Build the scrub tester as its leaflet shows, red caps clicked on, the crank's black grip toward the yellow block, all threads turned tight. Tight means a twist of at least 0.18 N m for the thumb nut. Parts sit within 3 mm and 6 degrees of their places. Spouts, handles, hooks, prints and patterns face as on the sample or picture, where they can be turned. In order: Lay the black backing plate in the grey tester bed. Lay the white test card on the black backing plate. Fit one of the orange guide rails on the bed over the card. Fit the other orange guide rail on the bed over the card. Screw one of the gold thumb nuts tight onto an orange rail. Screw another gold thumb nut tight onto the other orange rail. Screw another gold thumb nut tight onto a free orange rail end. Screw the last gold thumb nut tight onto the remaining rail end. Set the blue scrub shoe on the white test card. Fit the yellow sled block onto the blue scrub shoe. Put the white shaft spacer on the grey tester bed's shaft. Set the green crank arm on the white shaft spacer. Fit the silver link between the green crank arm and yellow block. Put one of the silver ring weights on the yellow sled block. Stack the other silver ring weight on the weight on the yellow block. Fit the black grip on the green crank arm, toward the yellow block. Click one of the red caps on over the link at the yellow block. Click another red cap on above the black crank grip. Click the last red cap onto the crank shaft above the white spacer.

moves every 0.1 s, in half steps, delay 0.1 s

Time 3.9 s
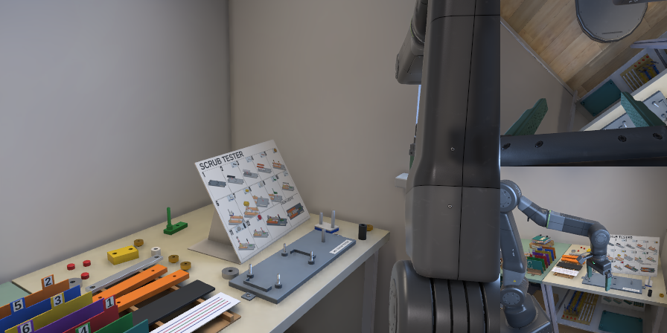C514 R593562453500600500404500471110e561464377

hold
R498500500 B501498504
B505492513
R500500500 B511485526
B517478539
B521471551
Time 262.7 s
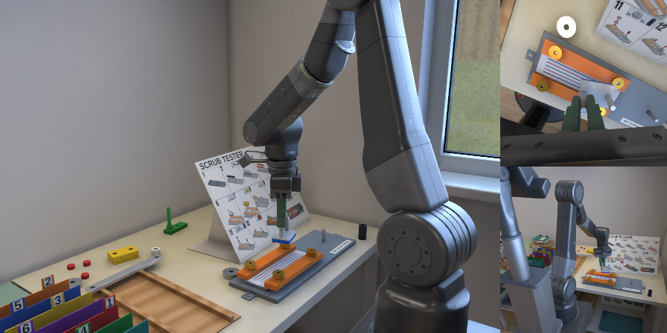C514 R518596493501600500514500599009e548468440

R463534441500532500500
R475538460499526501500
R487536479499518501500
R496522493
hold
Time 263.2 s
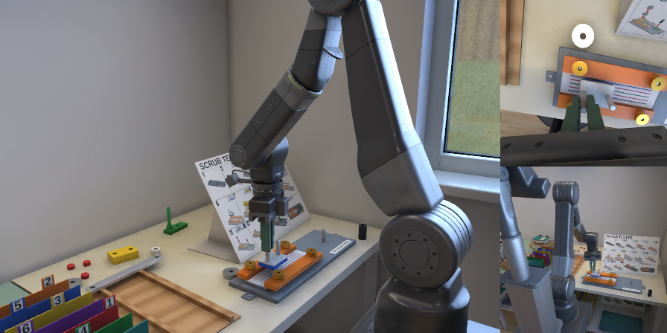C514 R510605481501600500536500593009e540470438

hold
hold
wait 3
R503500500
hold
hold
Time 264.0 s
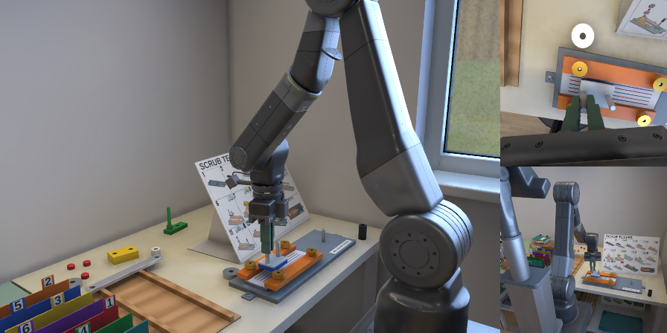C514 R510606481501600500536500593009e539470439

hold
R501502499501502501500
R501506499
R501506499
R500504500
R500502500
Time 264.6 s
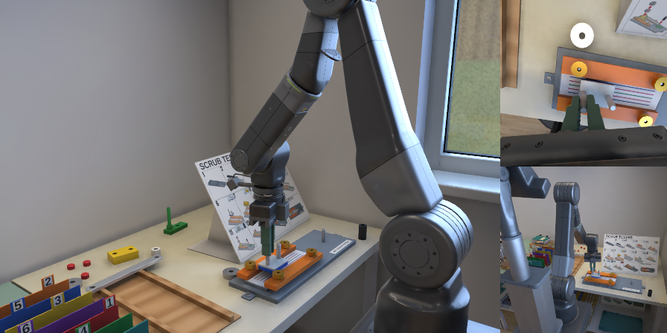C514 R510607481500600500537500593009e539471439

R501502499
R501504499
R501506499
R501512499
R501516499
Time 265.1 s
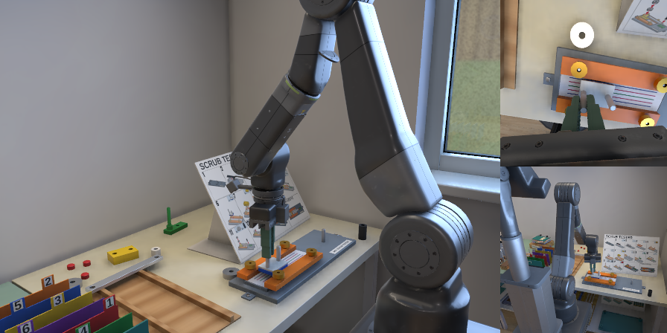C514 R510608481500600500537500593009e538471440

R500510500
hold
hold
R501500499500500500510
hold
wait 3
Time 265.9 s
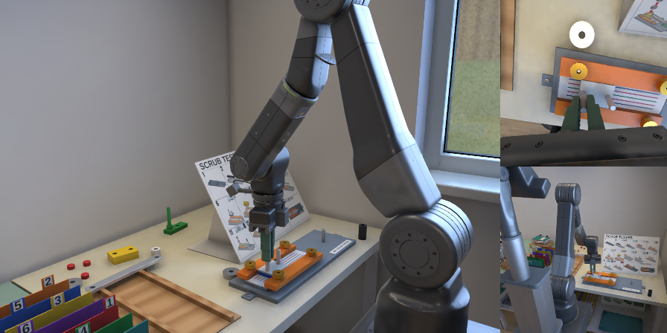C514 R510610481500600500537500593009e536472441

hold
hold
hold
R501476499
R497454500500498500500
R477444508500490500500
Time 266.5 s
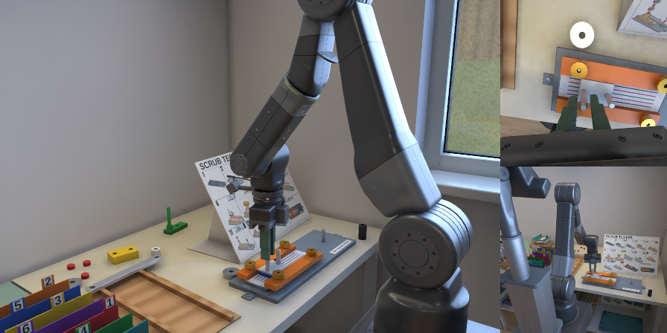C514 R510607481500600500537500593019e537472440

R453448518500482500500
R428468527500476500500
R409492534500474500537
R402508535500472500500
R402514535500470500500
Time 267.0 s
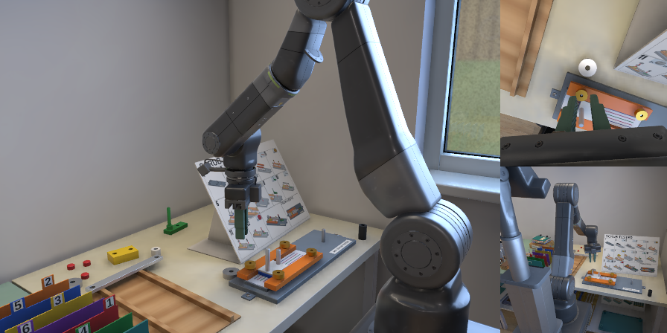C514 R493599488500600500518500598019e536472439

R405516535500470500500
R405518535501472501500
R405520535500472503500
R405520535500472503500
R405520535501472501500
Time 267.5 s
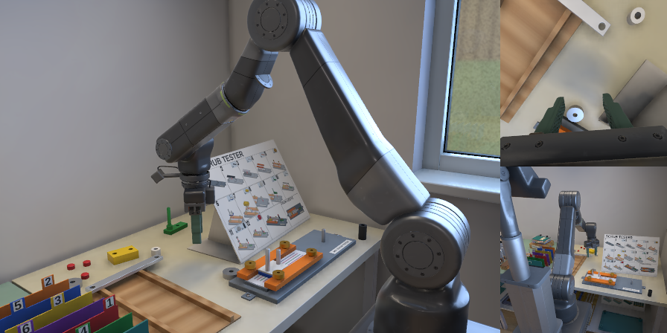C514 R466604498500600500490500600056e517484448

R404520534500472500500
R405520535500470500500
R408520535501470501500
R407520534500472503500
R407522534500472503500
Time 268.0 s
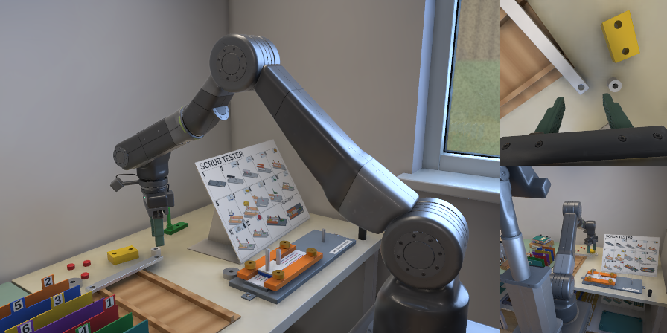C514 R440610508501600500463500593056e500501455

R409524534501472501500
R418524531501474501500
R436524524500480500500
R455522517500486503500
R477512508500492503500
